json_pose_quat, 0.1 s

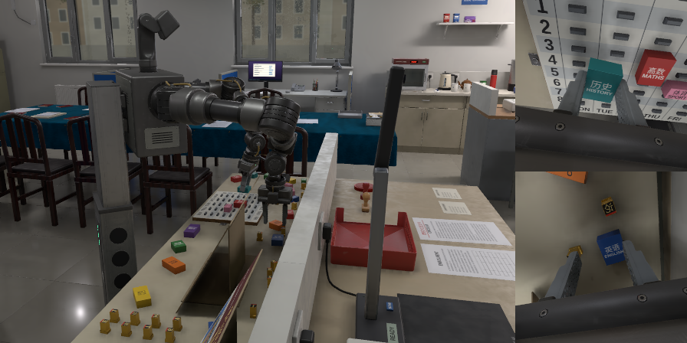R 372 -378 73, 0 1 -100, 77 -63 0, 54. L 420 8 75, -16 16 -97, -69 -73 0, 37. Base. Camera -298 -1717 678, 40 88 -28, 91 -41 0
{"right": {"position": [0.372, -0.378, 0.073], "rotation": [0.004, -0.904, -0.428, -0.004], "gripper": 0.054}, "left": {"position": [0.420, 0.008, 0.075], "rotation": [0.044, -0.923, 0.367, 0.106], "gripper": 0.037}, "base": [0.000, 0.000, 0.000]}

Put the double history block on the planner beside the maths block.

{"right": {"position": [0.372, -0.401, 0.064], "rotation": [0.001, -0.878, -0.478, -0.001]}, "left": {"position": [0.411, -0.008, 0.066], "rotation": [0.038, -0.942, 0.314, 0.108], "gripper": 0.028}}
